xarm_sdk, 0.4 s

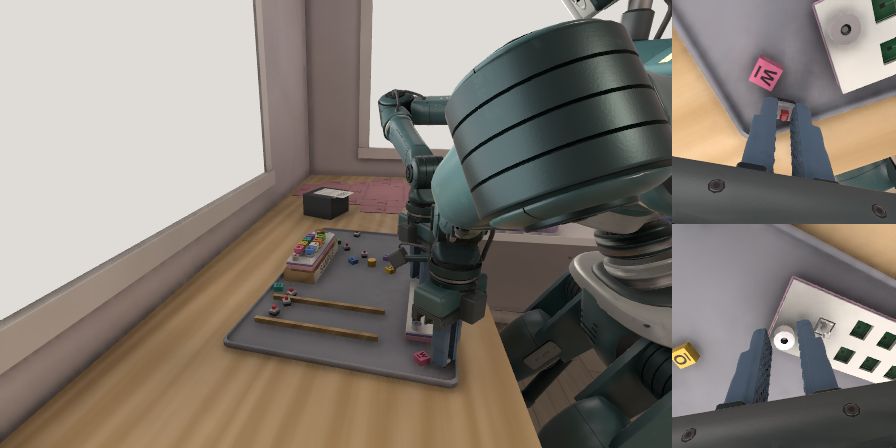R 288 -63 42, -1 0 -100, -49 87 1, 22. L 271 155 26, 0 0 -100, -69 -72 0, 13. Base. Camera 376 629 390, 11 -94 -33, -99 -12 0
right.set_servo_cartesian([288.1, -63.4, 42.1, 179.6, -0.2, -150.9])
right.set_gripper_position(169)
left.set_servo_cartesian([271.3, 155.3, 26.2, 179.9, 0.2, -43.6])
left.set_gripper_position(97)
base.move(0.0, 0.0, 0.0)

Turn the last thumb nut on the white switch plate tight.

right.set_servo_cartesian([289.1, -63.6, 42.0, 179.6, 0.1, -103.6])
left.set_servo_cartesian([271.3, 155.3, 25.6, 179.9, 0.2, -43.6])
left.set_gripper_position(0)
base.move(0.1, 0.0, 0.0)
